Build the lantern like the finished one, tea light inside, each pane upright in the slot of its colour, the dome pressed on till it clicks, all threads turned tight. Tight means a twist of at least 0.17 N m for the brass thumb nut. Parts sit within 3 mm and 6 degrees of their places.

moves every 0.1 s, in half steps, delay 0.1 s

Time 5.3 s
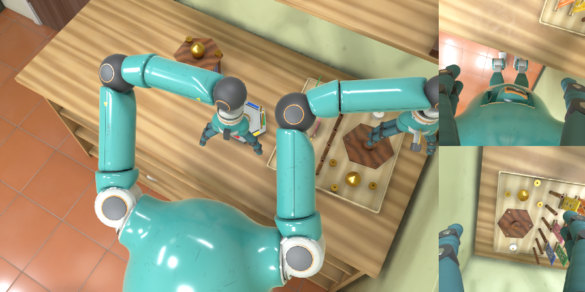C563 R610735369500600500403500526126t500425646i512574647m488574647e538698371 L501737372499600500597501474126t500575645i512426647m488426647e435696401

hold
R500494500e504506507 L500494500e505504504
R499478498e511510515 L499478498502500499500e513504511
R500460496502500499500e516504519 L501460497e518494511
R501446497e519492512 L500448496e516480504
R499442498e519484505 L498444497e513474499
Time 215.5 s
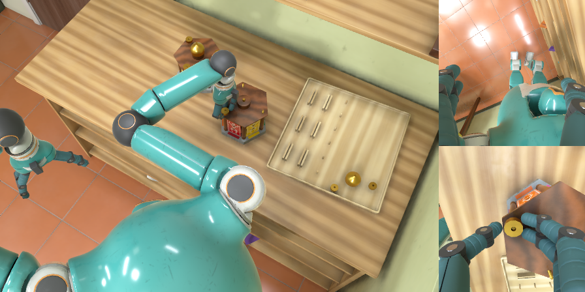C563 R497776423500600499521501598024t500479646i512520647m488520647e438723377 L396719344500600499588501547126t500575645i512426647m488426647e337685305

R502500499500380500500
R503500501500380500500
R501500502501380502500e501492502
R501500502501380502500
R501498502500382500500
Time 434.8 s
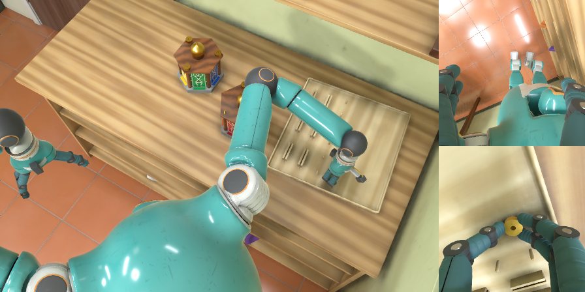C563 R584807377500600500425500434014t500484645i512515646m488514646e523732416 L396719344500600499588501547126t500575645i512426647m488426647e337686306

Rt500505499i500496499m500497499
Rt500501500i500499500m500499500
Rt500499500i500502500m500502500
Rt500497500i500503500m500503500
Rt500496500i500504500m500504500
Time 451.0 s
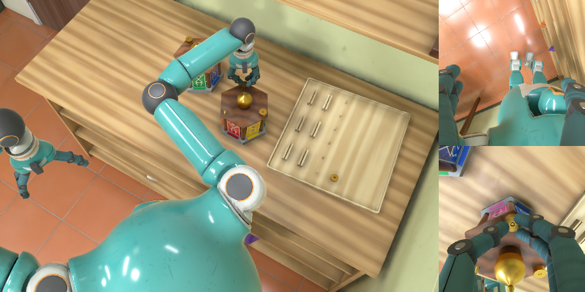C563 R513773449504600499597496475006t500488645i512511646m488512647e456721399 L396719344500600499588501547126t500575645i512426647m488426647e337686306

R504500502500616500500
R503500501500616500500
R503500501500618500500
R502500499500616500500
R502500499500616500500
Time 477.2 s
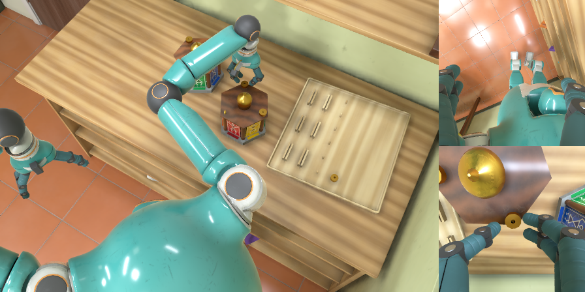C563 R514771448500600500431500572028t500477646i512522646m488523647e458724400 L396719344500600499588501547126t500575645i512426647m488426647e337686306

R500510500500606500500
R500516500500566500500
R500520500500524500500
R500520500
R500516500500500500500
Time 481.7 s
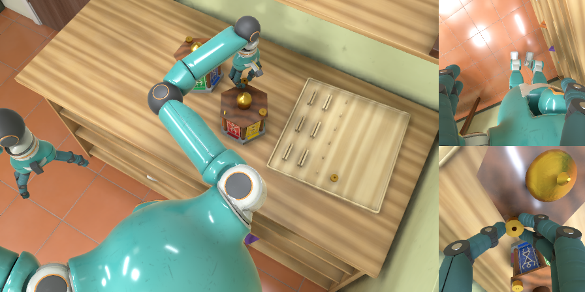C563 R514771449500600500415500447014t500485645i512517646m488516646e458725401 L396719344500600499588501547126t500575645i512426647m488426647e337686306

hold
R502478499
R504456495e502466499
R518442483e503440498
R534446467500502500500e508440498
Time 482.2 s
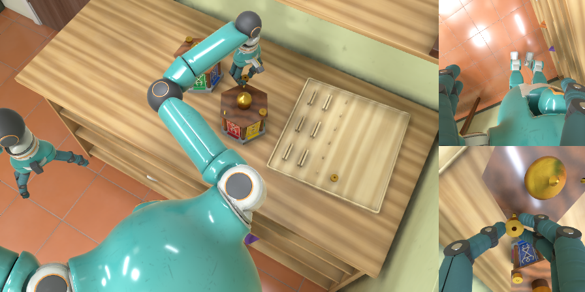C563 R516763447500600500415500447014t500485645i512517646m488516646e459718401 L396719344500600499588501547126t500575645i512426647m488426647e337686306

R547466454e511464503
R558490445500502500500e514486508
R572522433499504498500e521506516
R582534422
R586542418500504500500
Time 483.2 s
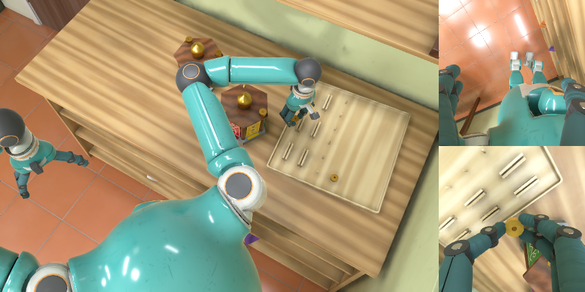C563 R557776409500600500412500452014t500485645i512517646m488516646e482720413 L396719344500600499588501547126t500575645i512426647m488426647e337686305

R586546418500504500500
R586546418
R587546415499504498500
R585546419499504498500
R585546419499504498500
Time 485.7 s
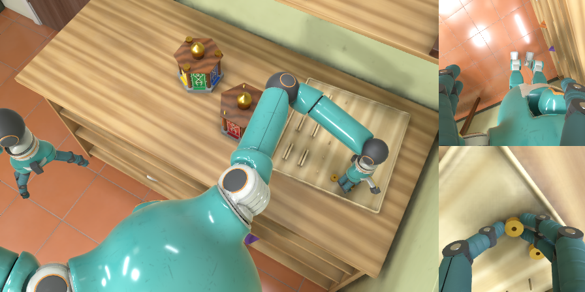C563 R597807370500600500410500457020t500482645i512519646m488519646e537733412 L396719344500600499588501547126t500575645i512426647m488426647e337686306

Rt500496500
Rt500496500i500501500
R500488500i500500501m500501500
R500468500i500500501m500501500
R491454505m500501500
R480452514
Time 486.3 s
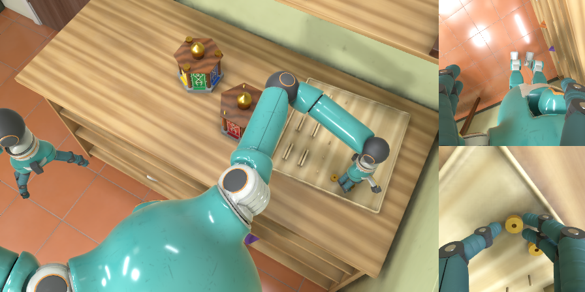C563 R597802370500600500410500457027t500477645i512522646m488521646e536731413 L396719344500600499588501547126t500575645i512426647m488426647e337686306

R460454530500502500500
R436456549500504500500i500501500
R417456564500504500500
R407456570500504500500
R404454570500504500500
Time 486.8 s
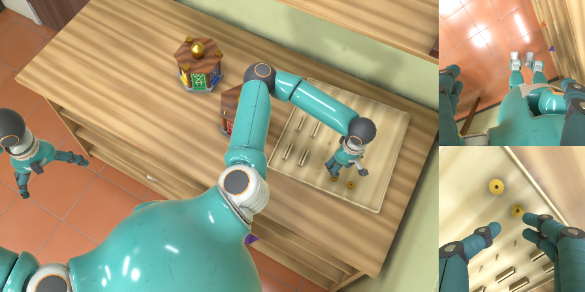C563 R581790382500600500409500460027t500477645i512522647m488522646e511725418 L396719344500600499588501547126t500575645i512426647m488426647e337686306

R406454569501506502500
R407456570501506502500
R405456571
R402454571501504502500
R405454571501506502500
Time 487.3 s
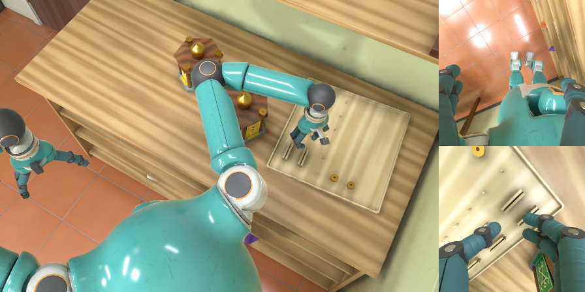C563 R555777401501600500407501464028t500477645i512522647m488522646e477719411 L396719344500600499588501547126t500575645i512426647m488426647e337686306

R407456570
R408458569498504501500
R419468559498504501500
R437484546501504502500
R462502529
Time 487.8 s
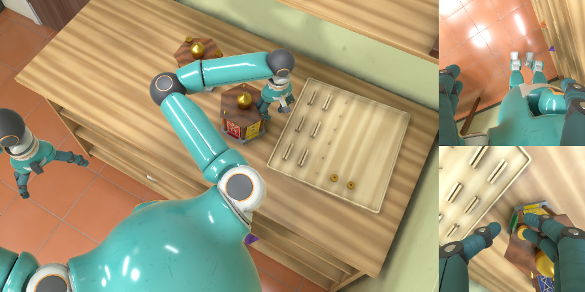C563 R531766418501600499405501468028t500477645i512522647m488522646e458717400 L396719344500600499588501547126t500575645i512426647m488426647e337686306

R483518515
R494520506
hold
hold
hold
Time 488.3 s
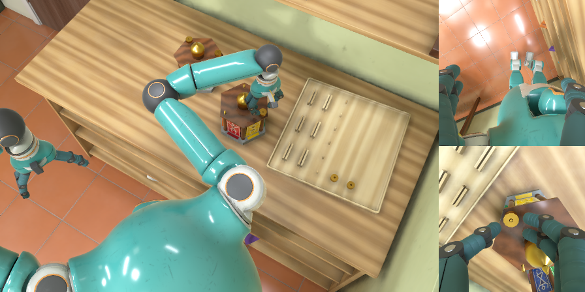C563 R527769421500600500405500468028t500477645i512522647m488522646e456719399 L396719344500600499588501547126t500575645i512426647m488426647e337686306

R503508501
R504516502
R502524503
R501528502
R500524500
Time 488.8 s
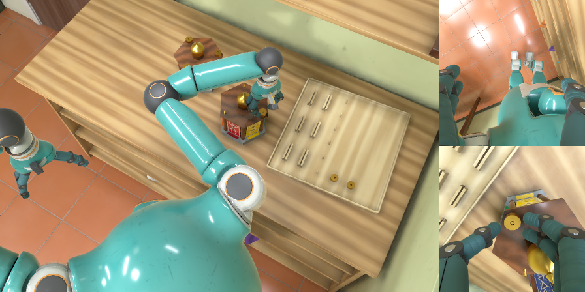C563 R528774422500600500405500468028t500477645i512522647m488522646e456722399 L396719344500600499588501547126t500575645i512426647m488426647e337686306

R500516500
R500510500
hold
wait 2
Rt500504500i500495500m500496500
hold
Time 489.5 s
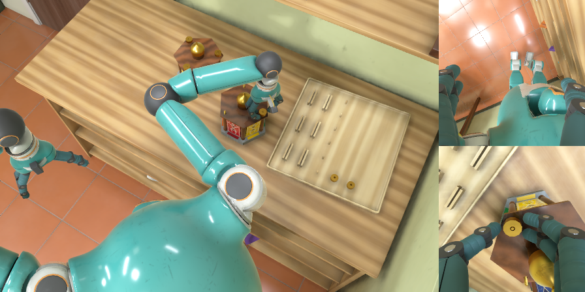C563 R528776422500600500405500468024t500479645i512521647m488520646e456724399 L396719344500600499588501547126t500575645i512426647m488426647e337686306

Rt500504500i500495500m500496500
Rt500504500i500495500m500496500
Rt500501500i500499500m500499500
Rt500506498i500496499m500496499
Rt500513494i500491496m500491496
Rt500511496i500492497m500492497
R500500500500498500500t500511496m500492497
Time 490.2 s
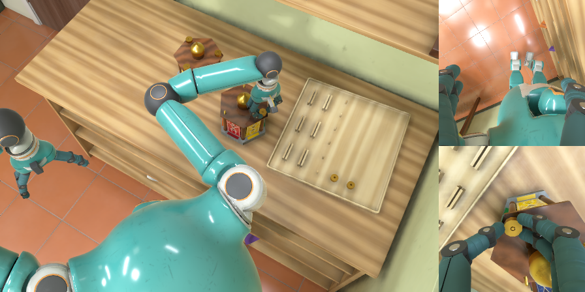C563 R528776422500600500405500468014t500483644i512514646m488515646e456724399 L396719344500600499588501547126t500575645i512426647m488426647e337686306

R500498500500494500500t500512495i500493497m500491497
R500500500500492500500
R500500500500488500500t500513495i500491497m500490497
R500500500500484500500
R500500500500484500500t500514495
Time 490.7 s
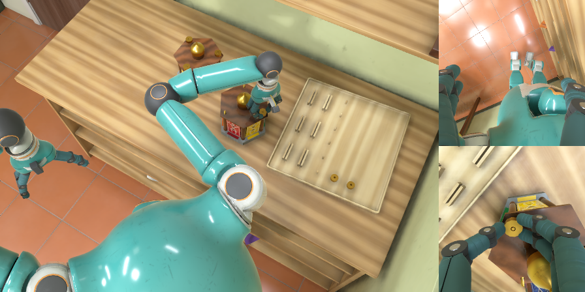C563 R528776422500600500409500460013t500484644i512514646m488515646e456724399 L396719344500600499588501547126t500575645i512426647m488426647e337686306

R500500500500482500500t500516494i500489496m500488496
R500500500500478500500t500518492i500487495m500486495e500492500
R500502500500476500500i500486494m500485494
R500500500500472500500
R500500500500470500500i500487495
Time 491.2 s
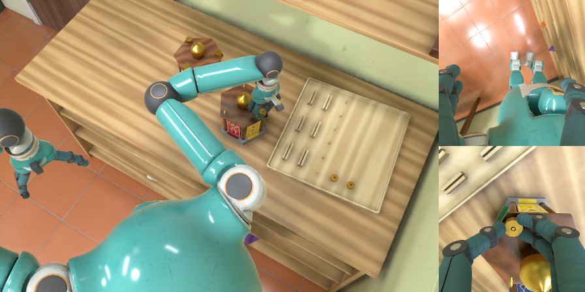C563 R528776422500600500419500442013t500484645i512514645m488515646e456723399 L396719344500600499588501547126t500575645i512426647m488426647e337686306

R500500500500466500500
R500500500500460500500
R500500500500456500500
R500500500500452500500
R500500500500448500500
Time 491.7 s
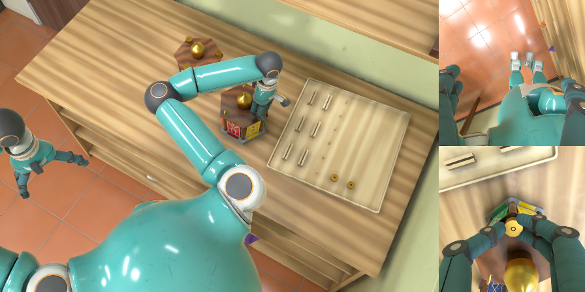C563 R528776422500600500450500413013t500484645i512514645m488515646e457722399 L396719344500600499588501547126t500575645i512426647m488426647e337686306

R500500500500442500500e496492498
R499500498500434500500
R499502498500424500500
R497502499500416500500
R497500499500412500500
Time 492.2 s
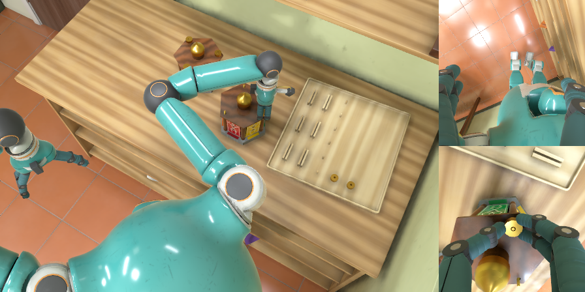C563 R527776422500600500508500400013t500484645i512513645m488515646e456721399 L396719344500600499588501547126t500575645i512426647m488426647e337686306

R499500498500410500500e499488498
R499500498500432500500
R500500500500468500500
hold
hold
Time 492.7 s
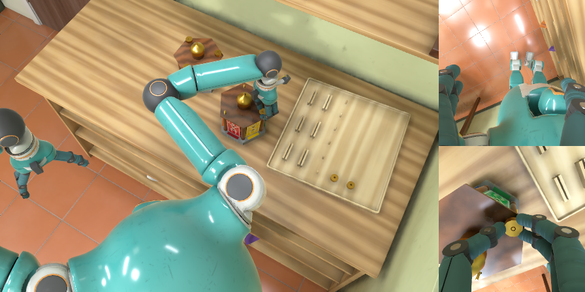C563 R527776422500600500553500415013t500484645i512514645m488515646e456719399 L396719344500600499588501547126t500575645i512426647m488426647e337686306

Rt500514494i500491497m500489496
Rt500505498i500497499m500496499
Rt500499500i500501500m500501500
Rt500498500i500502500m500502500
Rt500497500i500503500m500503500
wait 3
Ri500502500m500501500
R500496500t500499500
R500490500i500503500m500501500
R500482500496500498500m500501500
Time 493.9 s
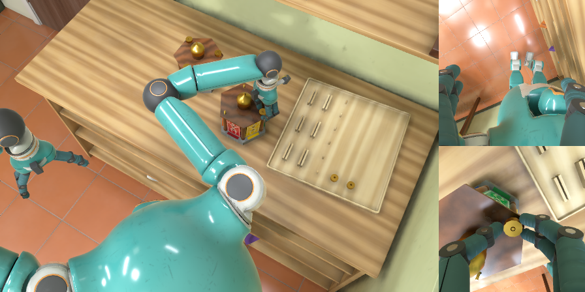C563 R527776422500600500553500415022t500480645i512519646m488519646e456719399 L396719344500600499588501547126t500575645i512426647m488426647e337686306

R500478500493500495500t500499501i500502501
R498484501
hold
hold
R500500500
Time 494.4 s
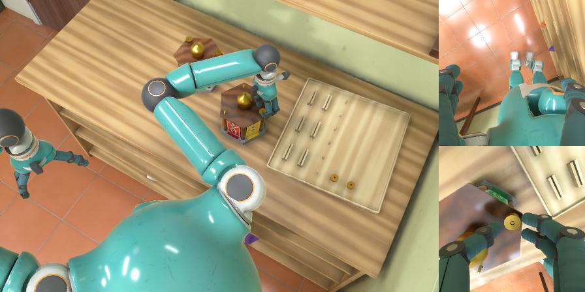C563 R527772422502600497553496415025t500478646i512521647m488520646e456718398 L396719344500600499588501547126t500575645i512426647m488426647e337686306

Rt500505500i500495500m500497501
Rt500506500m500496501
Rt500506500i500494500m500495500
Rt500506500i500494500m500494500
Ri500494500m500494500
Rt500506497i500496498m500495498
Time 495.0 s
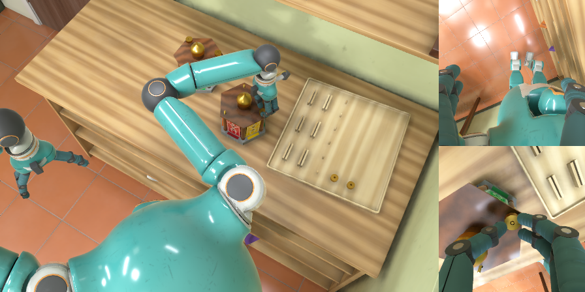C563 R527772422502600497553496415009t500487646i512513647m488514647e456718398 L396719344500600499588501547126t500575645i512426647m488426647e337686306

Rt500501500i500498500m500497500
Rm500499500
R500500500499506498500
R500500500500546500500
R503502501500590500500
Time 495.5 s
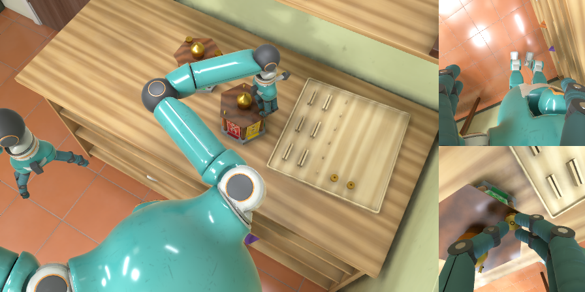C563 R527772422502600496541496409006t500488646i512511647m488511647e456718399 L396719344500600499588501547126t500575645i512426647m488426647e337686306

R504502500500612500500
R502500499500614500500
R501500497500614500500
R501500497500614500500
R502500499500616500500e507502505
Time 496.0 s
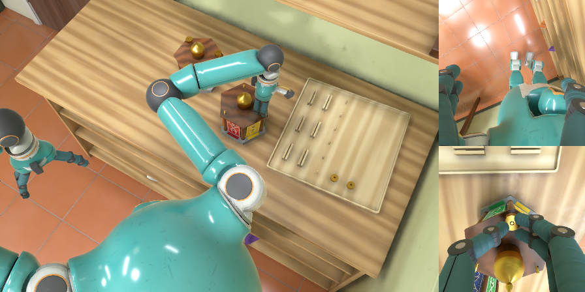C563 R528772422497600497433496426006t500488646i512511647m488511647e458722401 L396719344500600499588501547126t500575645i512426647m488426647e337686306

R502500499500616500500
R501500497500614500500
R501500497500614500500
R499500498500614500500
R499500498500616500500
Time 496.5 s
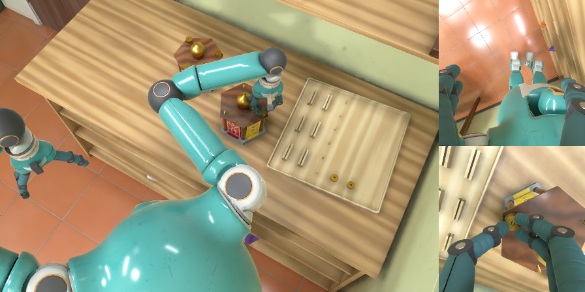C563 R528772422496600501403496524006t500488646i512511647m488511647e459724401 L396719344500600499588501547126t500575645i512426647m488426647e337686306

R497500499500616500500
R497500499501616502500
R499500498501614502500
R499500498500616500500e492504493
R497500499500616500500
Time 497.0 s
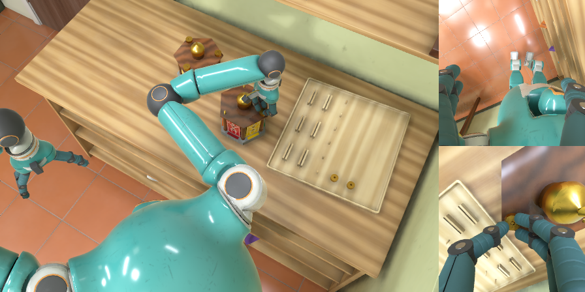C563 R527772421498600504465496594006t500488646i512511647m488511647e457727400 L396719344500600499588501547126t500575645i512426647m488426647e337686306

R496500500500614500500
R498500501500614500500
R499500503500616500500
R499504503500616500500
R498506501500608500500
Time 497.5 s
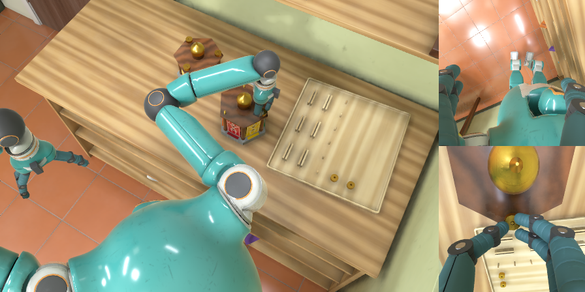C563 R527773422503600503573496569006t500488646i512511647m488511647e455730398 L396719344500600499588501547126t500575645i512426647m488426647e337686306

R498510501501568502500
R500512500501516502500
R502510499500454500500e500496500
R501508497498408501500
R501508497498386501500
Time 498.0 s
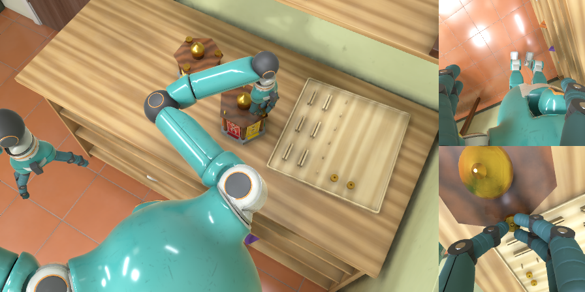C563 R527774422503600504562495578005t500488646i512511646m488510646e455730398 L396719344500600499588501547126t500575645i512426647m488426647e337686305

R501508497498382501500m500502501
R501508497498380501500e505480504
R502508499498380501500e502460503
R502508499500380500500t500500499e505466504
R502508499500380500500m500503501e506484506
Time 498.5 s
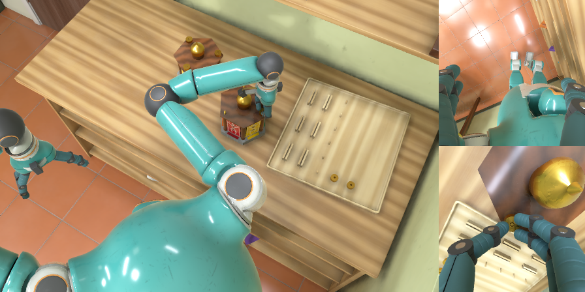C563 R527774422497600505450495586005t500488645i512511646m488510646e457723399 L396719344500600499588501547126t500575645i512426647m488426647e337686305

R502508499497380499500e508494507
R502508499497382499500e507496505
R503508501499380498500e506494503
R503508501500380500500t500500501m500504502
R503508501499378498500
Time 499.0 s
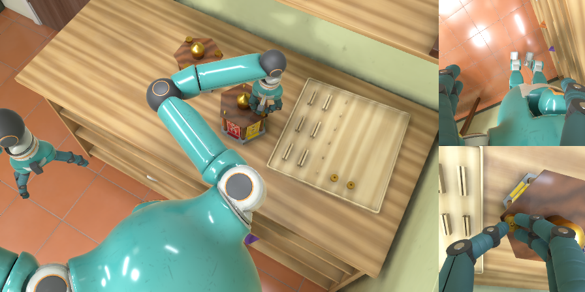C563 R528774422495600500400495495006t500488645i512511646m488510646e459721401 L396719344500600499588501547126t500575645i512426647m488426647e337686305

R501508502499380498500
R500508500499380498500i500500501e499494498
R500508500500380500500e496490498
R500508500500380500500m500504502e495492496
R501508502499380498500e494494494
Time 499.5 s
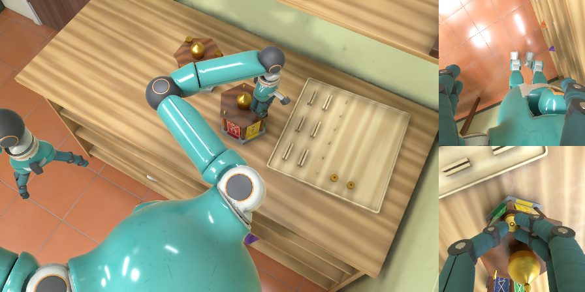C563 R527773422498600497459496409006t500488646i512511646m488510646e458718400 L396719344500600499588501547126t500575645i512426647m488426647e337686306

R500508500499380498500
R498508501500380500500m500504502
R498508501500380500500
R500508500500380500500i500500501m500505502
R500508500500380500500e492484491
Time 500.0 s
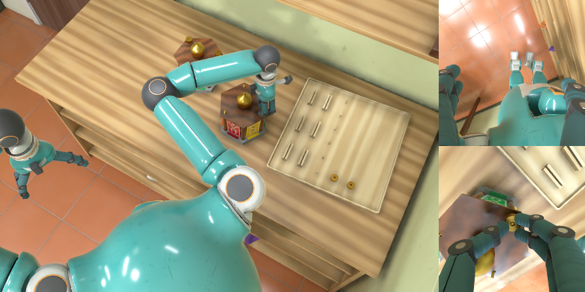C563 R527773422502600497553496415006t500488646i512511647m488510647e456716398 L396719344500600499588501547126t500575645i512426647m488426647e337686306

R500508500500380500500e492480491
R499508498500378500500
R499508498500388500500
R500508500500428500500
hold
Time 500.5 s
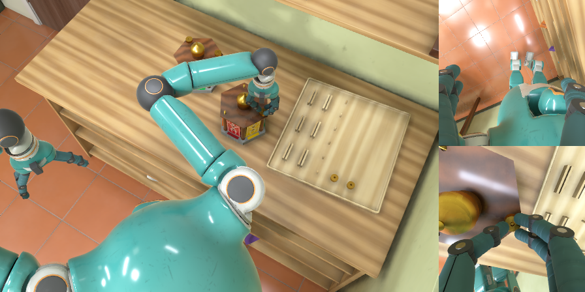C563 R527773422505600500600495493006t500488646i512511647m488511647e454711396 L396719344500600499588501547126t500575645i512426647m488426647e337686306

hold
hold
R498502501
R498496501498506501500
R501496502499546503500m500504501
R503498501501590502500m500500499
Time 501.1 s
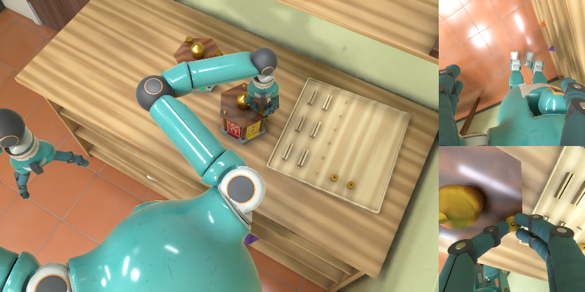C563 R527773422504600500599496489008t500488646i512511648m488514648e454712396 L396719344500600499588501547126t500575645i512426647m488426647e337686306

R501500502500612500500i500500499m500497499
R501500502500616500500
R503500501500618500500m500497499
R503502501500616500500e510510510
R503502501500618500500
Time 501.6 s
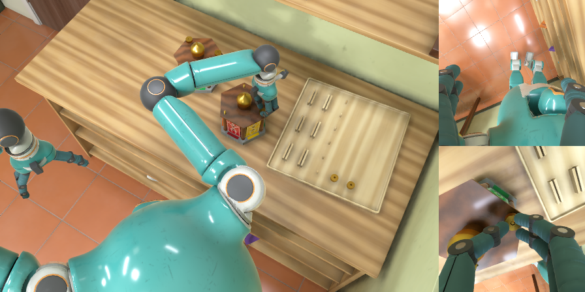C563 R527772422502600497541496409006t500488646i512511647m488512647e456716398 L396719344500600499588501547126t500575645i512426647m488426647e337686306

R502500499500618500500
R503500498500616500500
R502500499500616500500
R501500497500618500500
R501500497500618500500
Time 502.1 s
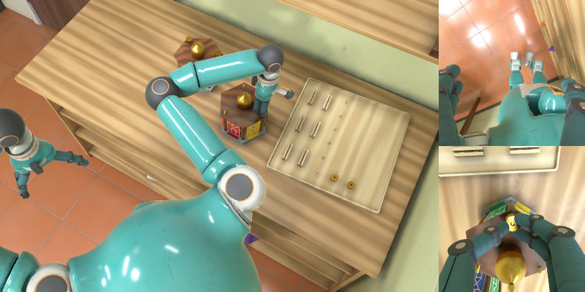C563 R528773422497600497429496429006t500488646i512511647m488511647e458720401 L396719344500600499588501547126t500575645i512426647m488426647e337686306

R501500497500616500500e504504502
R501502497500616500500
R499502498500616500500
R499500498500616500500
R497500499501618502500
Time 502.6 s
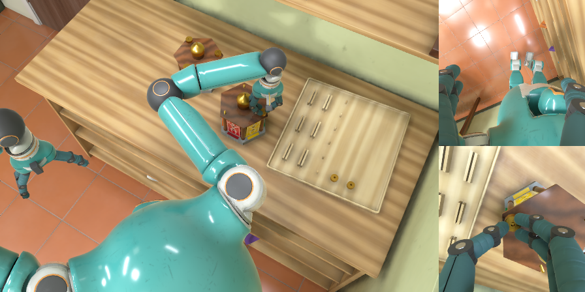C563 R528773422496600501405496530006t500488646i512511647m488511647e458722401 L396719344500600499588501547126t500575645i512426647m488426647e337686306

R499500498501616502500
R499500498500616500500
R497500499500618500500e492506493
R497500499498616501500
R498500501498616501500
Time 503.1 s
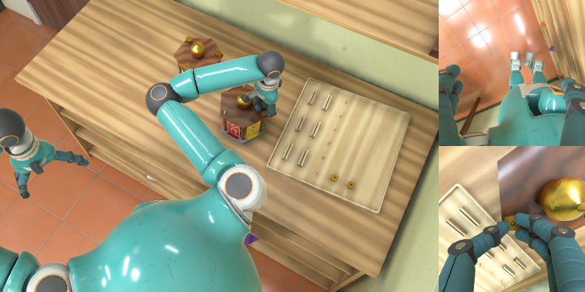C563 R527773421498600504472495596006t500488646i512511647m488511647e456725399 L396719344500600499588501547126t500575645i512426647m488426647e337686306

R498500501500618500500
R498500501500618500500
R498502501500616500500e494508494
R499504503500610500500
R498508501500568500500
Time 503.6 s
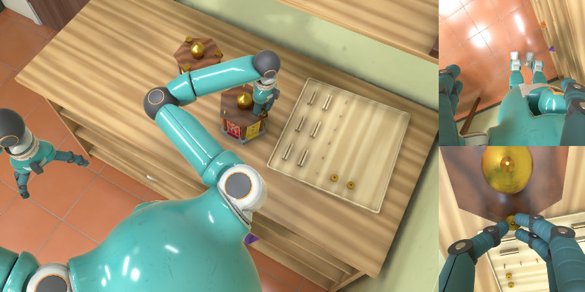C563 R527773422503600503571496570006t500488646i512511647m488511647e455728398 L396719344500600499588501547126t500575645i512426647m488426647e337686306

R500512500500516500500
R500508500500456500500
R501508497500408500500
R501508497498386501500e505492504
R501508497498380501500m500501501e506488506
